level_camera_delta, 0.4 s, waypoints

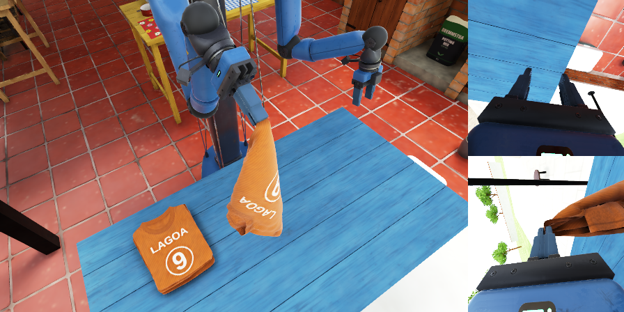R 20 355 370, 47 47 -75, -39 87 30, 3. L 439 693 790, 9 98 -15, 84 0 54, 56. Base. Camera 1676, -6 79 61, 100 7 0

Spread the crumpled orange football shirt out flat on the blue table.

R496512518500478499498 B500500500
